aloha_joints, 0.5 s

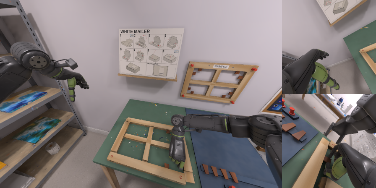R joints 87 35 -116 91 122 -83 -126, 354 -181 6, -4 0 -100, -99 15 4, 9, tips 18 30 107, 18 62 108, 6 45 62, -10 42 56, -22 41 51. L joints 94 64 -61 102 76 -91 35, 502 331 337, 1 0 -100, -100 0 -1, 96, tips 15 12 123, 21 -106 124, 4 -106 125, -13 -107 122, -28 -104 102. Torso joints 400. Base. Camera 112 5 589, 84 4 -54, 5 -100 0
[1.634, 1.114, -1.059, 1.788, 1.321, -1.591, 0.603, 1.00, 0.015, 0.012, 0.123, 0.021, -0.106, 0.124, 0.004, -0.106, 0.125, -0.013, -0.107, 0.122, -0.028, -0.104, 0.102, 1.519, 0.619, -2.027, 1.590, 2.128, -1.443, -2.192, 0.09, 0.018, 0.030, 0.107, 0.018, 0.062, 0.108, 0.006, 0.045, 0.062, -0.010, 0.042, 0.056, -0.022, 0.041, 0.051, 0.400, 0.000, 0.000, 0.000]

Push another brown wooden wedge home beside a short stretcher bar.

[1.634, 1.114, -1.059, 1.788, 1.321, -1.591, 0.603, 1.00, 0.015, 0.012, 0.123, 0.021, -0.106, 0.124, 0.004, -0.106, 0.125, -0.013, -0.107, 0.122, -0.028, -0.104, 0.102, 1.512, 0.592, -2.018, 1.572, 2.137, -1.454, -2.187, 0.00, 0.018, 0.037, 0.104, 0.019, 0.054, 0.104, 0.006, 0.044, 0.063, -0.010, 0.043, 0.056, -0.021, 0.041, 0.051, 0.400, 0.000, 0.000, 0.000]
